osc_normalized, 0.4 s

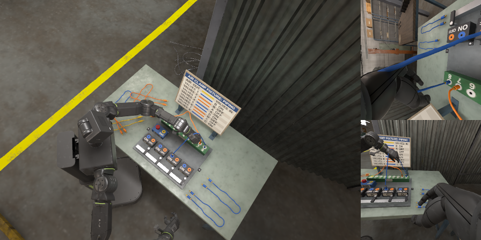R 375 -422 280, -15 55 -82, 96 26 0, 14, tips 12 20 105, 13 58 105, 5 36 63, -9 34 56, -18 33 50. L 643 10 231, 55 27 -79, -32 94 10, 14, tips 13 -21 104, 13 -58 105, 6 -36 62, -8 -34 55, -17 -32 49. Base. Camera 291 -458 1652, 17 39 -90, 97 -20 10

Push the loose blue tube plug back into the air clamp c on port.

[-0.009, 0.003, 0.004, 0.000, 0.000, 0.000, 0.65, 0.000, 0.000, 0.000, 0.000, 0.000, 0.000, 0.000, 0.000, 0.000, 0.000, 0.000, 0.000, 0.000, 0.000, 0.000, -0.018, 0.012, -0.103, 0.024, -0.008, 0.002, 0.63, -0.001, 0.007, 0.000, 0.000, 0.000, 0.000, 0.000, 0.000, 0.000, 0.000, 0.000, 0.000, -0.004, -0.004, 0.006, 0.000, 0.000, 0.000]
